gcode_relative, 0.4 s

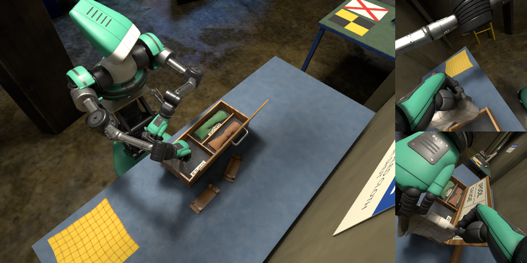R 626 -95 1088, -1 0 -100, -4 100 0, 0, tips 17 42 125, 22 53 126, 5 45 124, -12 47 121, -28 49 109. L 477 -106 1089, -4 0 -100, -10 100 0, 0, tips 12 -59 117, 20 -51 122, 3 -65 124, -12 -58 121, -27 -60 109. Base. Camera 1064 -424 2069, -40 40 -82, 69 73 2

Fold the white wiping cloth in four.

T1 G91 G1 X5.0 Y-5.9 Z-24.8 A-0.1 B0.0 C0.4 S0.0
T2 G91 G1 X7.3 Y-13.4 Z-21.1 A0.1 B0.1 C0.5 S0.0
